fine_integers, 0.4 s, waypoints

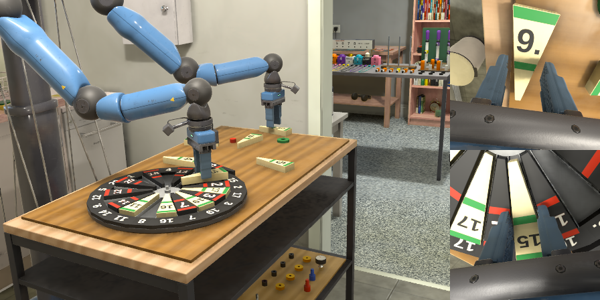R 621 -63 71, 1 0 -100, -81 59 0, 32. L 523 578 50, 0 0 -100, -8 -100 0, 42. Base. Camera 1438 -1265 569, -50 81 -29, 86 51 -5
62144,-6268,7108,-14262,27927,-7,3242,52270,57764,5024,31382,-1223,6,4224,0,0,0

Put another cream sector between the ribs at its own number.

62098,-6393,5782,-14261,27932,-1,2638,52331,57826,3528,31389,-1223,18,4224,-1,-4,-3
